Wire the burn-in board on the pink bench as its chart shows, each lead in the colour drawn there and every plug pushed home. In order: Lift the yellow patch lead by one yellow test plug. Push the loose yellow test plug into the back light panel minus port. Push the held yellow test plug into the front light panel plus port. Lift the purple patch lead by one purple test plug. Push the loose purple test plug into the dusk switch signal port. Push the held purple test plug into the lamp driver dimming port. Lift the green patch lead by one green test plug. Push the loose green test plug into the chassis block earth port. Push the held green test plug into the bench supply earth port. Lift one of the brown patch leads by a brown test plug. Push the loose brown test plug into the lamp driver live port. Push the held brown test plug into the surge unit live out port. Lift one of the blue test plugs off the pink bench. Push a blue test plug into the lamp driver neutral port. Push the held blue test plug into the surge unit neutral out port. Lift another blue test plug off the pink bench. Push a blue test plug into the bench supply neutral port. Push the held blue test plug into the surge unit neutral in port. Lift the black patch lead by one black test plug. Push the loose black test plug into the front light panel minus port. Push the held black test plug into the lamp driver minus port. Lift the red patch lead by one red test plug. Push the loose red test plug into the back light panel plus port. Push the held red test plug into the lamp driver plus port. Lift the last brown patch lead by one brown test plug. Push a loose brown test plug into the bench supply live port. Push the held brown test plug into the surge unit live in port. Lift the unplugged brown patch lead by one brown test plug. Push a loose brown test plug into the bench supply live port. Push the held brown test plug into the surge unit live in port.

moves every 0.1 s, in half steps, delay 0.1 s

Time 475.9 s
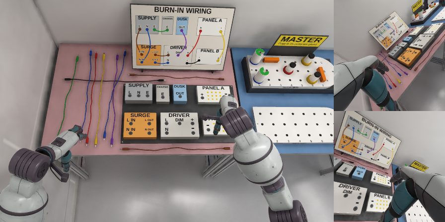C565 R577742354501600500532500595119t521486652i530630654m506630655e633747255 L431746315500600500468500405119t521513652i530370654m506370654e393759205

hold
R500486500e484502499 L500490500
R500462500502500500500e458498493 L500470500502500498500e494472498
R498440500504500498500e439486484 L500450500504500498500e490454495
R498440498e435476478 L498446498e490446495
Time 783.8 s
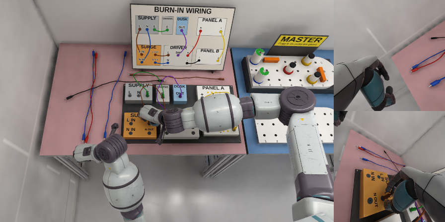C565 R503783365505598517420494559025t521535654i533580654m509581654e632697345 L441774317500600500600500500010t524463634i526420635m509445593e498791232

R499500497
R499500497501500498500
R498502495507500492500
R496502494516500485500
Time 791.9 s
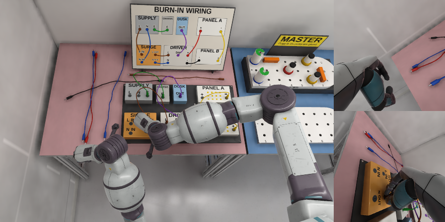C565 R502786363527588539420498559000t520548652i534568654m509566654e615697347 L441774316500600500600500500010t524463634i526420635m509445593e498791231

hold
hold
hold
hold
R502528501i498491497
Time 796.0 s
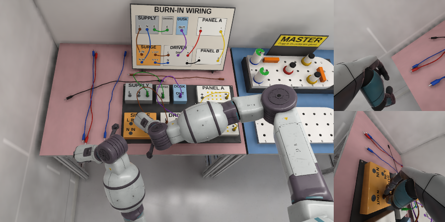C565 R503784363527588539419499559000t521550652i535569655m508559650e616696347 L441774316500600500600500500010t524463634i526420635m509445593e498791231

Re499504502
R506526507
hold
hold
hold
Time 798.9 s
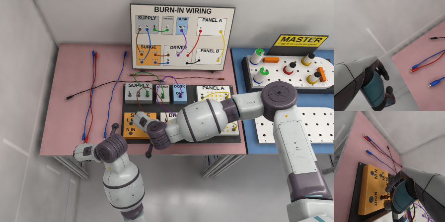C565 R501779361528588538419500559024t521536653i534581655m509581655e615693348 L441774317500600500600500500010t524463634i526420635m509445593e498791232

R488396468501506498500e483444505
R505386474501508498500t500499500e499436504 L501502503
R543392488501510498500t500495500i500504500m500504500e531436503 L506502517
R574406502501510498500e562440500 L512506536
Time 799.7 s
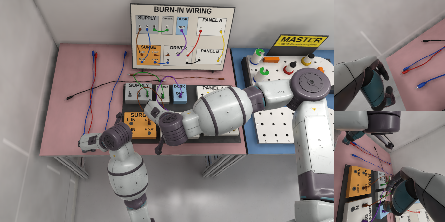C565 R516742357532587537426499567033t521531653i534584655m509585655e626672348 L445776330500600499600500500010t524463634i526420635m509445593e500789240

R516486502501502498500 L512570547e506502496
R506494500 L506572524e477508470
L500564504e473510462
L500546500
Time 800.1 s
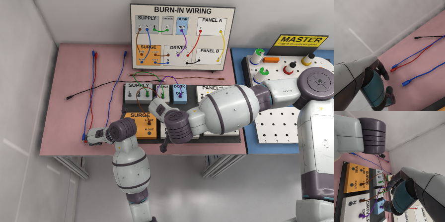C565 R520739357533587537426499568033t521531653i534584655m509585655e631669347 L448790339500600499600500500010t524463634i526420635m509445593e501788241

L500524500
hold
hold
hold
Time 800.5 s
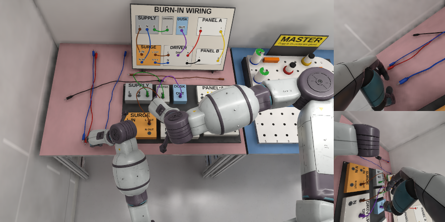C565 R520739357533587537426499568033t521531653i534584655m509585655e631669347 L448794340500600500600500500010t524463634i526420635m509445593e500789238

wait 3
R500500500
hold
hold
L501508513
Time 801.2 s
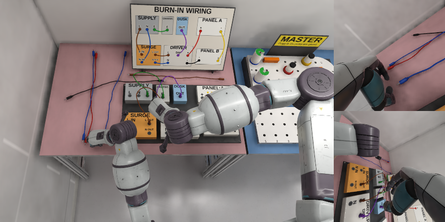C565 R520739357533587537426500568033t521531653i534584655m509585655e631669347 L448794339500600500600500500010t524463634i526420635m509445593e500789238

L505516527
L505524538
L505526538
L504524529
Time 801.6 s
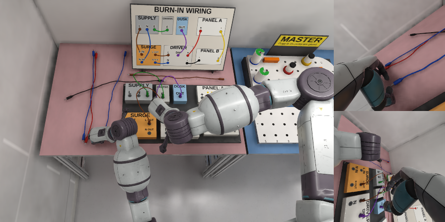C565 R520739357533587537426500568033t521531653i534584655m509585655e631669347 L448798345500600499600500500010t524463634i526420635m509445593e501788241

L503520516
L500512506502502501500
hold
hold
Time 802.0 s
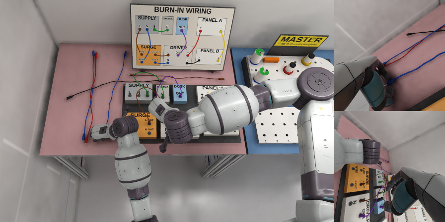C565 R520739357533587537426500568033t521531653i534584655m509585655e631669347 L449801348500600500600500499010t524463634i526420635m509445593e501788243

L500502500
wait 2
L500502500
Lt500498499i500502500
Lt499495499i500505500
hold
Lt500497500i501504500
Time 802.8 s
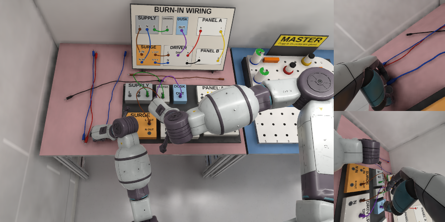C565 R520739357533587537426500568033t521531653i534584655m509585655e631669347 L448801348500600500600500499007t524461633i526422635m509445593e501788242

Lt500498500i500504500
Lt500498500i500504500
L500502500t500497500i500504500
Lt500496500i500504500
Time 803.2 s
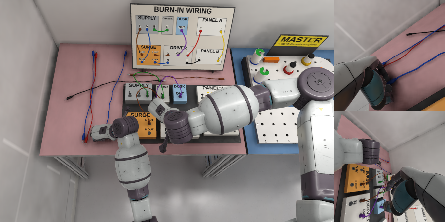C565 R520739357533587537426500568033t521531653i534584655m509585655e631669347 L449801348500600500600500499001t524458633i527428635m509445593e501788242

Lt500499500i500501500
Lt501495497i501505497m500500497
Lt502491495i502509495m500501496
Lt502489495i502510495m500500496
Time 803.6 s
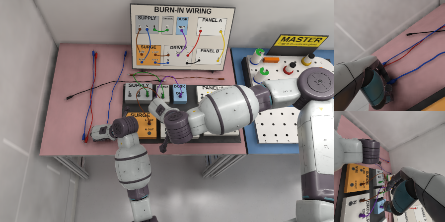C565 R520739357533587537426500568033t521531653i534584655m509585655e631669347 L449801348500600500600500499000t524456633i527429635m509445592e501788242

Lt502489495i502511495m500500496
Lm500500496
Lm500500496
Lm500500496
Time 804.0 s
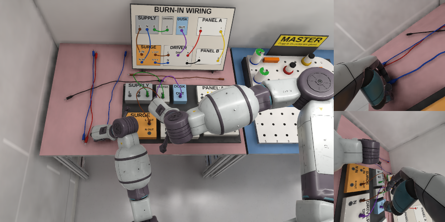C565 R520739357533587537426500568033t521531653i534584655m509585655e631669347 L449801348500600500600500499000t524455632i527430635m509445586e501788242

hold
Lm500500496
hold
hold
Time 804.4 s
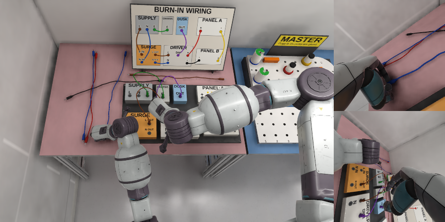C565 R520739357533587537426500568033t521531653i534584655m509585655e631669347 L449801348500600500600500499000t524455632i527430635m509445582e501788242

Lm500499498
hold
hold
L502480501
L502456501
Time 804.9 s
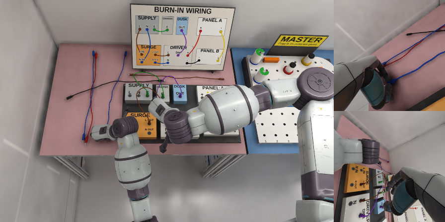C565 R520739357533587537426500568033t521531653i534584655m509585655e631669347 L449801348500600500600500499000t524455632i527430635m509444578e501788242

L496420505504504501500e479490522
R496500499 L485400507508512503500
R481508499e478500502 L463384514516524504500
R459516502e457504506 L444382520523534506500
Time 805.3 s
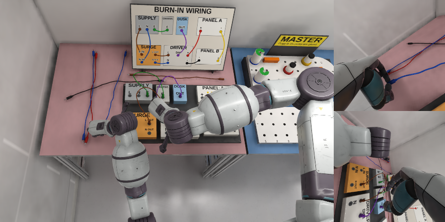C565 R519739357533587537426499568033t521531653i534584655m509585655e631669347 L447784349498600504600502494000t524455632i527430635m509444578e498786245

R433528503e431516509 L428382520529540509500
R409540503e408526506 L426388522533544510500
R392546505500500500500e390532502 L423386523533544510500
R381548505e382534497 L423384525535544509500
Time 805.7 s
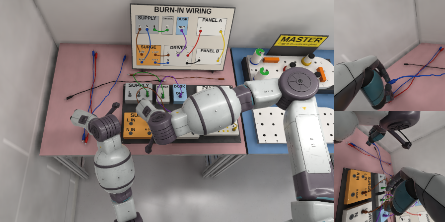C565 R505746358534587536427500568033t521531653i534584655m509585655e618672349 L433761355496597524594512467000t524455632i527430635m509444578e485784245

R377552504e379540492 L423386523535546509500
R379552504e384540485 L423388523535546509500
R390544504e398534481 L423384525535544509500
R407538504e414530479 L423386525535544509500
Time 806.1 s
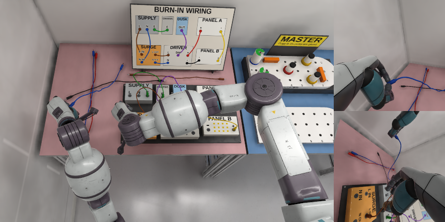C565 R480756359535587536427501568033t521531653i534585655m509585655e593679347 L419737360500589545578528444000t524455632i527430635m509444578e468779244

R431532502e436526483 L425392525535544509500
R452520502 L429390525535542509500
R476510502 L437398526531540507500
L445406529530536507500
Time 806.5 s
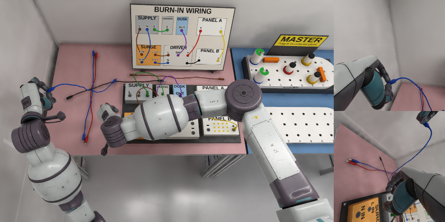C565 R467761360534587536427500568033t521531653i534585655m509585655e579684343 L405714366511578562557546432000t524455632i527430635m509444578e450769244

L456416533526532505500e452448527
L470428536524530505500e464452534
L494442538518526502500e479460535
L515458540512520502500e491472535
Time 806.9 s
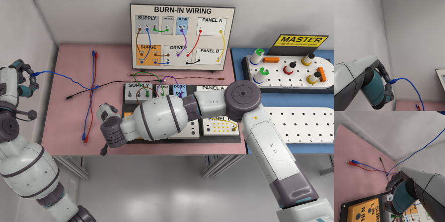C565 R467761360534587537427500568033t521531653i534585655m509585655e578685343 L398697373522568570538560429000t524455632i527430635m509444578e439758249

L535476538508514501500e505484532
L543488535504510500500e514494526
L546490532503508499500
L546492530500508500500
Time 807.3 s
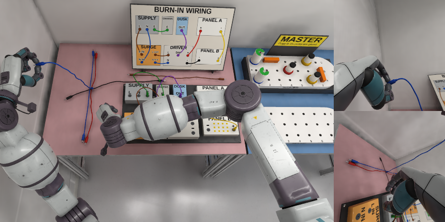C565 R467761360534587537427500568033t521531653i534585655m509585655e578685343 L405692381529565570531563429000t524455632i527430635m509444578e439754255

L545498529500508500500
L545494529503506499500
L546494530501506498500
L545494529500506500500
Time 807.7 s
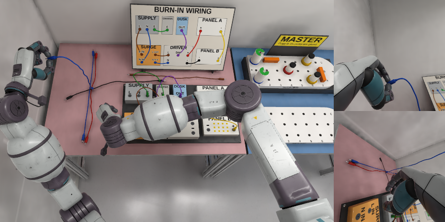C565 R467761360534587537427500568033t521531653i534585655m509585655e578685343 L414691387532565569527563428000t524455632i527430635m509444578e442753259

L539494527500506500500
L532496523500506500500
L519498513
L507500505
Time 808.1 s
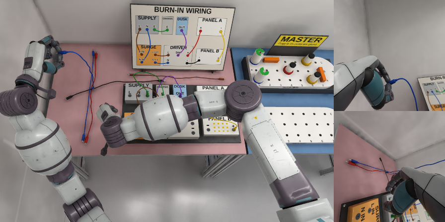C565 R467761360534587537427500568033t521531653i534585655m509585655e578685343 L422690392535565567524563426000t524455632i527430635m509444578e444752263

hold
hold
hold
R500500500
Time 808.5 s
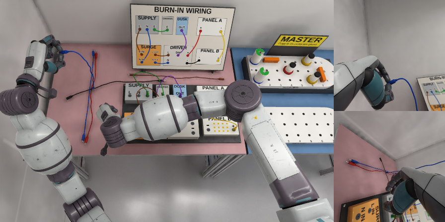C565 R467761360534587537427500568033t521531653i534585655m509585655e578685343 L422690392535565567524563426000t524455632i527430635m509444578e444752264

hold
hold
hold
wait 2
L500490500
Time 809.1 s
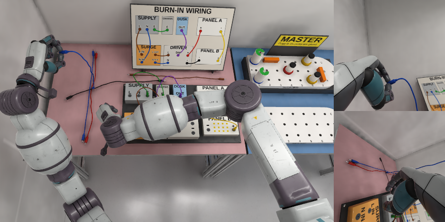C565 R467761360534587537427500568033t521531653i534585655m509585655e578685343 L422690392535565567524563426000t524455632i527430635m509444578e444752264

L500482500
L500474500
L500476500e499488515
L500474500
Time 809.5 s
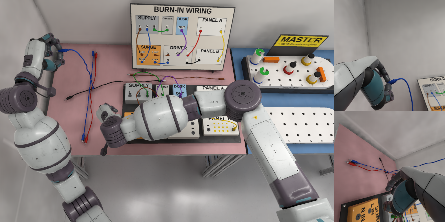C565 R467761360534587537427500568033t521531653i534585655m509585655e578685343 L422687392535565567524563426000t524455632i527430635m509444578e443750265

L500474500
L500474500
L500474500
L500478500
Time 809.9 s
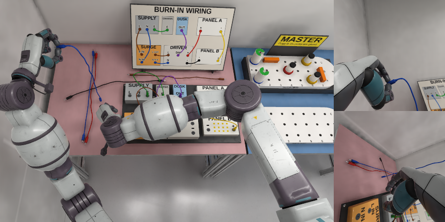C565 R467761360534587537427500568033t521531653i534585655m509585655e578685343 L422682392535565567524563426000t524455632i527430635m509444578e443748267

L500480500
L500490500
hold
hold
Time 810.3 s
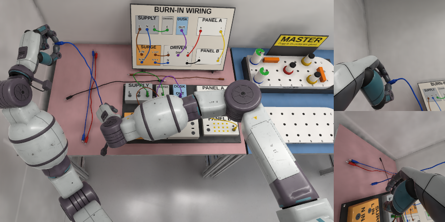C565 R467761360534587537427500568033t521531653i534585655m509585655e578685343 L422678392535565567524563426000t524455632i527430635m509444578e442745269

L500498500
Lt502490496i502511493
hold
hold
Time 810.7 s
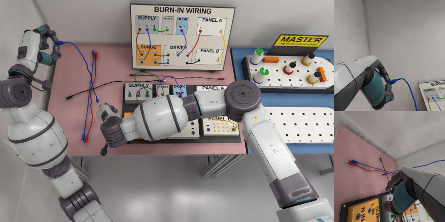C565 R467761360534587537427500568033t521531653i534585655m509585655e578685343 L422678392535565567524563426000t524455632i527430635m509444578e442745269

hold
hold
hold
hold
